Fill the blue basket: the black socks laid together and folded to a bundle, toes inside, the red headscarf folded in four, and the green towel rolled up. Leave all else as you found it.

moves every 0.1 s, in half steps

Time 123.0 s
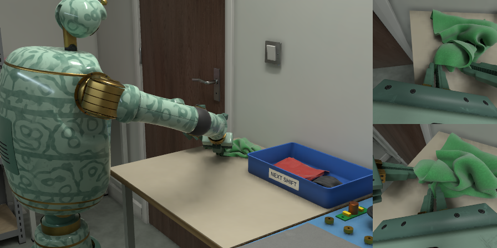C516 R531670729514571569598499482008e505608626 L520671749561577516525500403006e418609750

hold
hold
R495490492496506502500 L496482495499498502500
R492460486496514502500 L494452491500496500500
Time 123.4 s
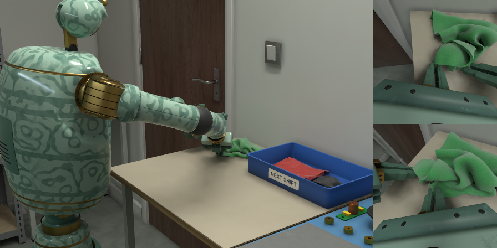C516 R530669728515572568598499479007e506608625 L519669749561578516526500403006e417609750

R497416479499520502500 L490410489501494498500e490452527
R500386469500522500500 L485386490499490497500e488438530
R506372464500524500500 L484376492499488497500
R512374463500524500500 L488376497501488498500
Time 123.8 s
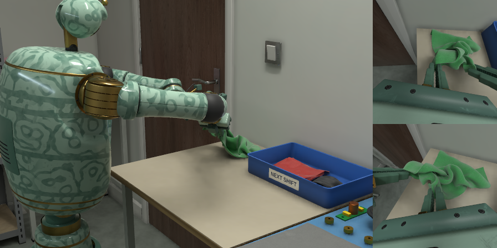C516 R531646722526571565593500463007e514595617 L517647747561576521532500405006e415598756

R518376464500524500500 L490376501501488498500
R521376464500524500500e516418475 L491374499501488498490
R524376463500524500500 L493374500502488497500
R528376463498524499500 L497376501502488497500
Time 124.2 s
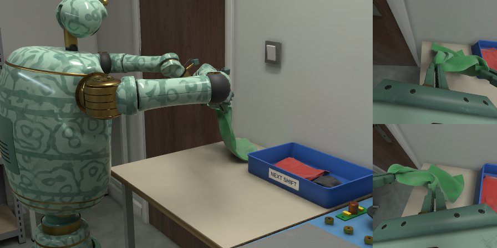C516 R535621715537571560586500448007e517579611 L516621747561574527540500408005e415585758

R531378466497524501500 L502378501501486498500
R535376468499526502500 L504376500501486498500
R535376470500526500500 L508376498502488497500
R533378474498526499500 L512378496502490497500
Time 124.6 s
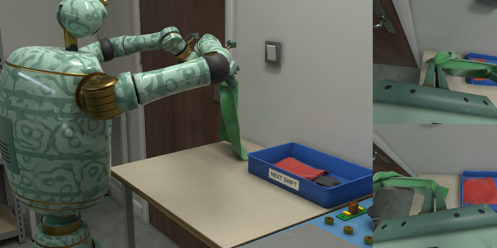C516 R542596709546571553576500434006e517565608 L517596746561573532547500412005e418571756

R533380478498528499500 L519380496502490497500
R533382481498530499500 L524382496502490497500
R531392484498530499500 L524392496504490498500
R529406485498526499500 L521404497504490498500
